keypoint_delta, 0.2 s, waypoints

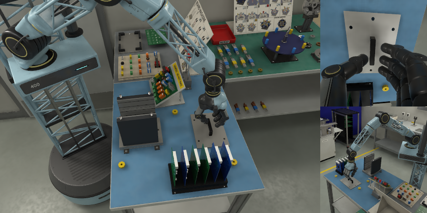R 199 843 664, 8 100 1, 99 -8 7, 24, tips 0 -24 175, 30 24 178, 0 23 178, -30 23 178. Base. Camera 928, -3 75 66, 100 4 0

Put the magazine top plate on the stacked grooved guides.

R498529500497501500506500501t500498501i500500500m500501500r500501500 B500500500
